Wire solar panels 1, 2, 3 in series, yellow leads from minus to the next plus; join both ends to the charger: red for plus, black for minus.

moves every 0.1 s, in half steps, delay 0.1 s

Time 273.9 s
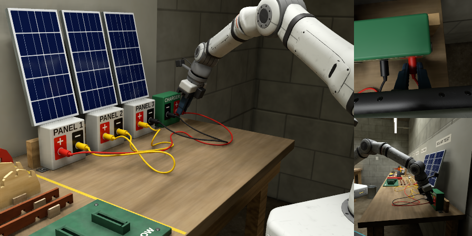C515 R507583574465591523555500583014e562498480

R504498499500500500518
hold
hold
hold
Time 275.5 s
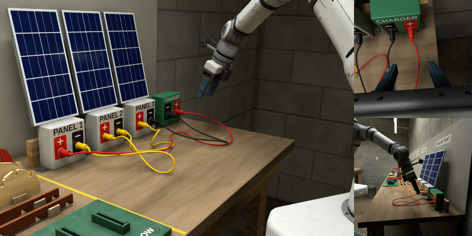C515 R531561559465591524556500583060e577470464

R586442444
R573452451
R555464463
R531480480
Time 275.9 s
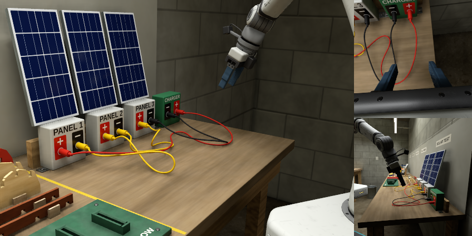C515 R546551548465591524555500583060e585460452

hold
hold
hold
hold
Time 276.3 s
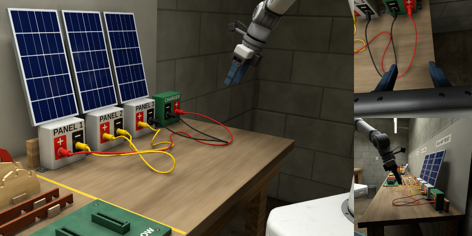C515 R547551548465591523555500583060e586459451

hold
hold
hold
hold
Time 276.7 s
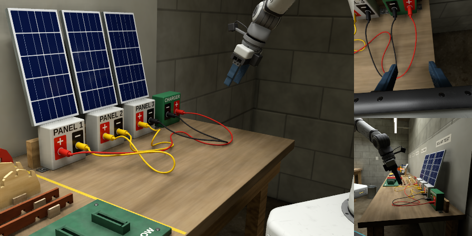C515 R547550548465591523555500583060e586459451

hold
hold
hold
hold
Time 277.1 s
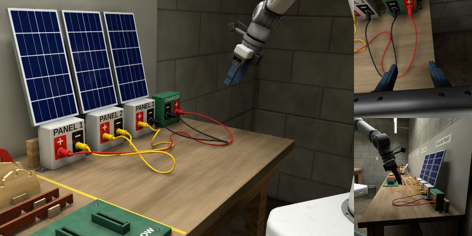C515 R547550548465591523555500583060e586459451

done
